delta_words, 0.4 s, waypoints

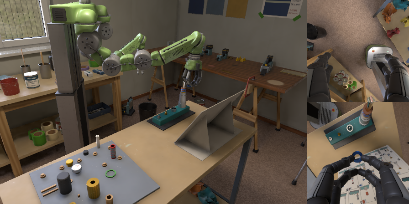R 234 471 1215, -1 100 0, 94 1 35, 14, tips 19 -14 146, 18 15 147, -18 6 143, -18 -6 143. L -94 584 1804, 0 100 0, 4 0 -100, 126, tips 18 74 147, 18 -74 147, -18 -74 147, -18 74 147. Base. Camera 751, 1 44 90, 100 -2 0

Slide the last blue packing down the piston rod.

R left 8 up 3 away 127 cw 1 close 14t500514494i500479491m500491496r500509496 L away 1 B500500500
